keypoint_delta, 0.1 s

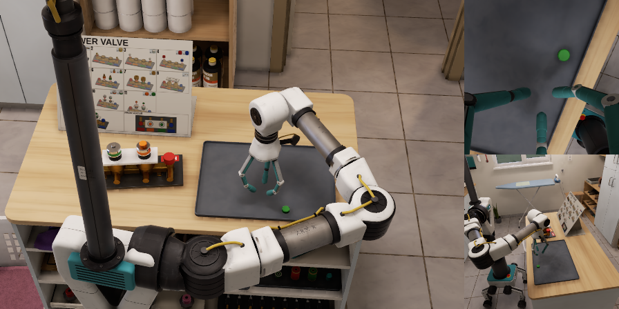R 95 1415 1182, 0 100 0, -27 0 -96, 35, tips 0 -24 199, 21 12 200, -21 12 200. Base. Camera 1495, 1 74 68, 100 -1 0

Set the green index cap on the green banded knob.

R554527482501501504499501495t500500500i500500500m500500500 B500500500
